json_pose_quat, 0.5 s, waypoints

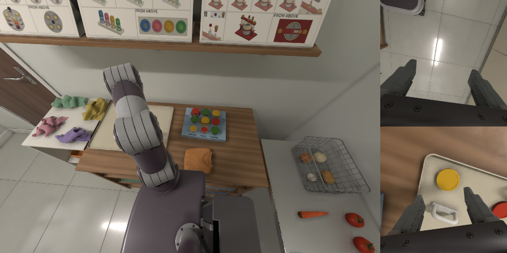R 186 -436 93, 0 -1 -100, 89 46 -1, 71. L 323 432 191, 0 0 -100, 0 100 0, 94. Base. Head -86 57. Camera -53 -69 839, 4 -54 -84, -100 -7 0
{"right": {"position": [0.186, -0.436, 0.093], "rotation": [0.002, 0.519, 0.855, -0.006], "gripper": 0.071}, "left": {"position": [0.323, 0.432, 0.191], "rotation": [0.001, 0.000, -1.000, 0.000], "gripper": 0.094}, "base": [0.000, 0.000, 0.000], "head": [-1.500, 1.000]}

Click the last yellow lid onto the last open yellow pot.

{"right": {"position": [0.199, -0.433, 0.084], "rotation": [0.004, 0.504, 0.863, -0.005]}, "left": {"position": [0.322, 0.432, 0.191]}, "head": [-1.498, 1.000]}
